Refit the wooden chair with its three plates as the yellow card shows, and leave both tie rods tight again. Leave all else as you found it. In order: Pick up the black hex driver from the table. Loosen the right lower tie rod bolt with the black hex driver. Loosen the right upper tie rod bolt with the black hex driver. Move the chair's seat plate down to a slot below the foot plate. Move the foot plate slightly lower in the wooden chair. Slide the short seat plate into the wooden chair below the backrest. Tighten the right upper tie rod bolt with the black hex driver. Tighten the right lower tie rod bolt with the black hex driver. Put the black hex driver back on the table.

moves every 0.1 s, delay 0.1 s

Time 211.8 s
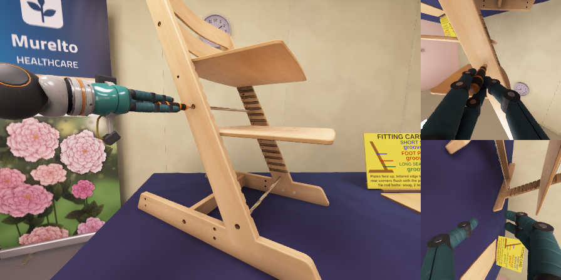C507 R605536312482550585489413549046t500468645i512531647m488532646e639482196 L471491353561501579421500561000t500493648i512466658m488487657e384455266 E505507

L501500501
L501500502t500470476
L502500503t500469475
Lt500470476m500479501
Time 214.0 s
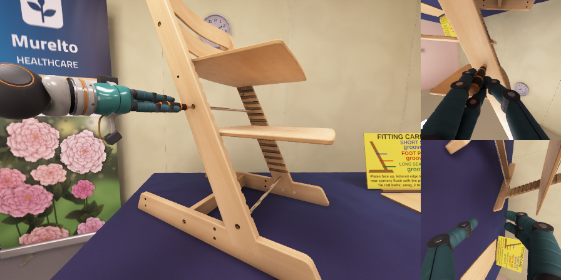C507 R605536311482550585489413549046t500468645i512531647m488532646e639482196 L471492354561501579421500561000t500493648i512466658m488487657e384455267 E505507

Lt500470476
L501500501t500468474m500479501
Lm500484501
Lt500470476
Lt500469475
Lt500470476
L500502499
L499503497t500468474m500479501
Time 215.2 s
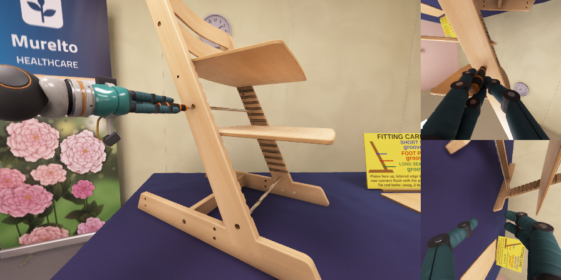C507 R605536312482550585489413549046t500468645i512531647m488532646e639482196 L470492353561501579421500561000t500493648i512466658m488487657e384455266 E505507

L501500501t500469475
L501500502t500470476m500479501
L502500503m500484501
L502500502t500468474
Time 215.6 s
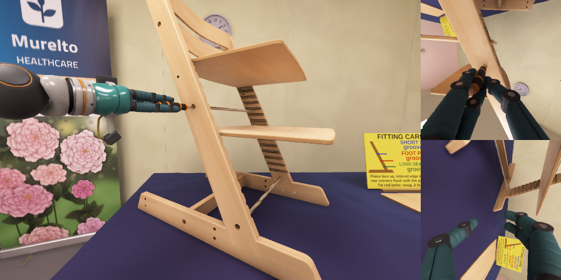C507 R605536311482550585489413549046t500468645i512531647m488532646e639482196 L471492354561501579421500561000t500493648i512466658m488487657e384455266 E505507

L501500501t500470476
Lt500468474m500479501
L501500501m500484501
Lt500470476
Lt500469475
Lt500470476
hold
L500502499t500468474m500479501
L499503498t500470476m500484501
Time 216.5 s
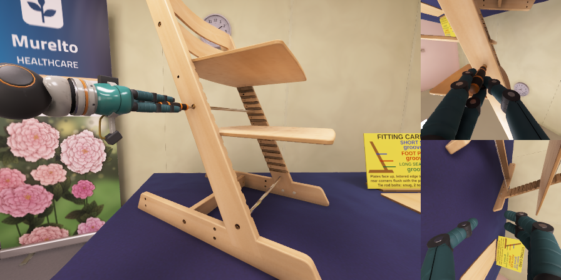C507 R605536312482550585489413549046t500468645i512531647m488532646e639482196 L471492354561501579421500561000t500493648i512466658m488487657e384455267 E505507

L499501498t500468474
L499498498
Lt500470476m500479501
L500499500t500469475m500484501
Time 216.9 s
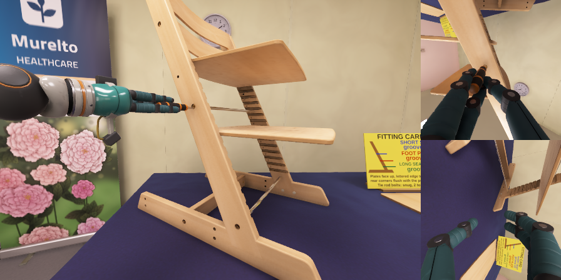C507 R605536312482550585489413549046t500468645i512531647m488532646e639482196 L471492353561501579421500561000t500493648i512466658m488487657e384455266 E505507

L501499502t500470476
L502499502
L502500502t500468474
L501500502t500470476
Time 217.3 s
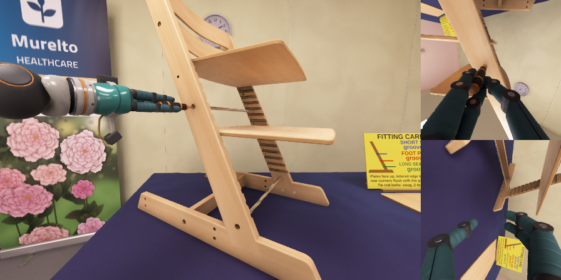C507 R605536311482550585489413549046t500468645i512531647m488532646e639482196 L471492354561501579421500561000t500493648i512466658m488487657e384455266 E505507

L501500502t500468474m500479501
Lm500484501
Lt500470476
Lt500469475
Lt500470476
Lm500479501
L500500501t500468474m500484501
L498498498t500470476
L497497495t500468474
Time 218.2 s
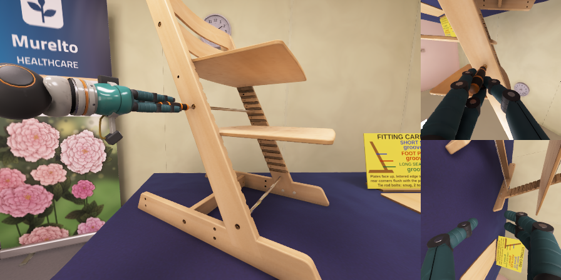C507 R605536312482550585489413549046t500468645i512531647m488532646e639482196 L471492354561501579421500561000t500493648i512466658m488487657e384455267 E505507

L497498495
Lt500470476
Lt500469475
Lt500470476
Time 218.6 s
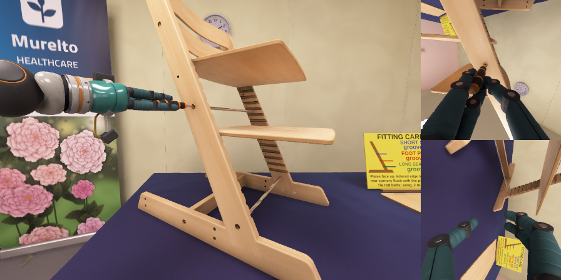C507 R605536312482550585489413549046t500468645i512531647m488532646e639482196 L470491353561501579421500561000t500493648i512466658m488487657e383455265 E505507

hold
Lt500468474m500479501
Lt500470476m500484501
Lt500468474
hold
Lt500470476
L499501500t500469475
L499501501t500470476
L500500502501500500500m500479501
Lt500468474m500484501
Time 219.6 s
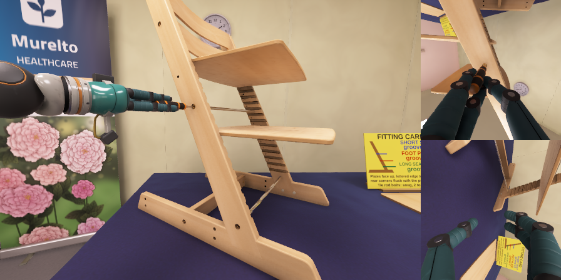C507 R605536312482550585489413549046t500468645i512531647m488532646e639482196 L470491353561501579421500561000t500493648i512466658m488487657e383455265 E505507

L501500501t500470476
Lt500468474
hold
Lt500470476
Lt500469475
Lt500470476
L501499501
L502499502t500468474m500479501
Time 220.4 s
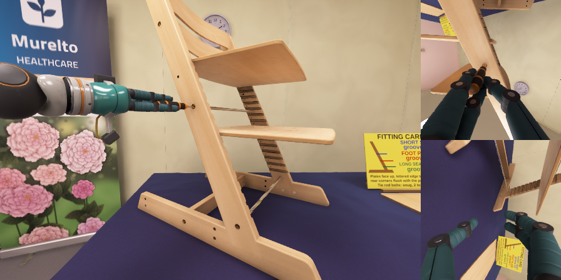C507 R605536312482550585489413549046t500468645i512531647m488532646e639482196 L470491353561500579421499561000t500493648i512466658m488487657e383455266 E505507

Lt500470476m500484501
Lt500468474
hold
Lt500470476
Lt500469475
Lt500470476
hold
Lt500468474m500479501
L501499501t500470476m500484501
Lt500468474
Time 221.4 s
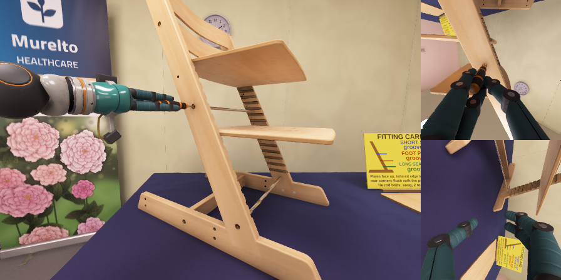C507 R605536312482550585489413549046t500468645i512531647m488532646e639482196 L471491354561500579421499561000t500493648i512466658m488487657e384455266 E505507

hold
Lt500470476
Lt500469475
Lt500470476
hold
Lt500468474
L501500501t500470476m500479501
L501500502t500468474m500484501
hold
Lt500470476
Lt500469475
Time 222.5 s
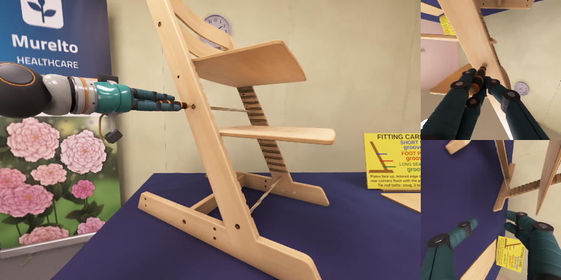C507 R605536312482550585489413549046t500468645i512531647m488532646e639482196 L471491354561500579421499561000t500493648i512466658m488487657e384455267 E505507

Lt500470476
hold
Lt500468474m500479501
Lt500470476m500484501
Lt500468474
L501501501
Lt500470476
Lt500469475
Lt500470476
hold
Lt500468474
Lt500470476m500479501
Lt500468474m500484501
hold
L501500502t500470476
L502500502t500469475
L502500503t500470476
hold
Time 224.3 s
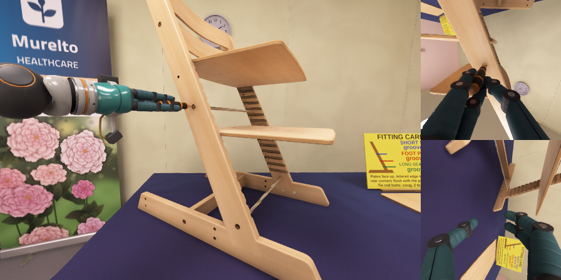C507 R605536312482550585489413549046t500468645i512531647m488532646e639482196 L471491354561500579421499561000t500493648i512466658m488487657e384455267 E505507

Lt500468474m500479501
Lt500470476m500484501
Lt500468474
hold
Lt500470476
L502500503499500499500t500469475
L502501503497500495500t500470477
L502502503494499492500t500470476
L502503503493499490500t500468474m500479501
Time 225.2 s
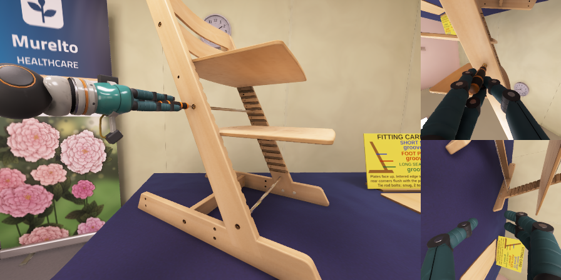C507 R605536312482550585489413549046t500468645i512531647m488532646e639482196 L471491355562500579421503562000t500493648i512466658m488487657e384456267 E505507

L502502503493500490500t500470476m500484501
L502502503496500494500t500468474
L502500503
Lt500470476
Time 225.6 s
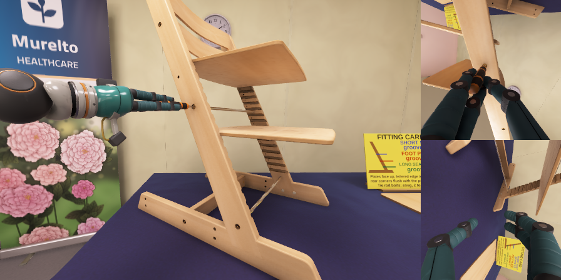C507 R605536312482550585489413549046t500468645i512531647m488532646e639482196 L471492355562499579423518561000t500493648i512466658m488487657e383458267 E505507

Lt500469475
L502500503499499499500t500470476
L502501503496499495500
L502502503494500492500t500468474
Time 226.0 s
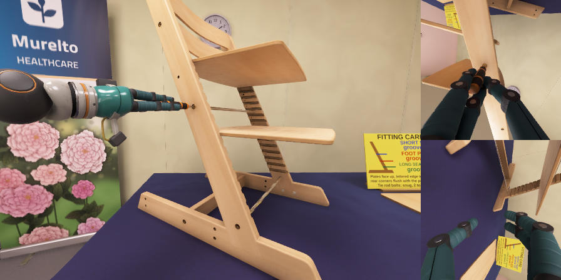C507 R605536312482550585489413549046t500468645i512531647m488532646e639482196 L471492355562499579423520561000t500493648i512466658m488487657e383458267 E505507

L502502503493500490500t500470476
L502502503493499490500t500468474m500479501
L502501503496499494500m500484501
Lt500470476
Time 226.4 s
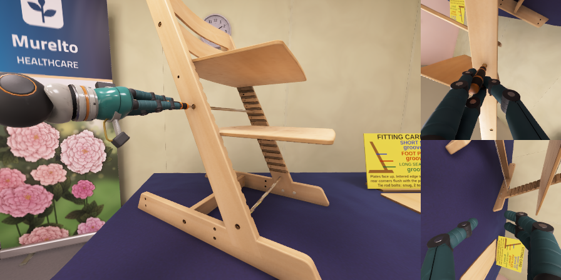C507 R605536312482550585489413549046t500468645i512531647m488532646e639482196 L471493355562499579427536558000t500493648i512465658m488487657e383460267 E505507

L502500503t500469475
Lt500470476
L502500503499499499500
L502501503497499495500t500468474
L503501503494500491500t500470476
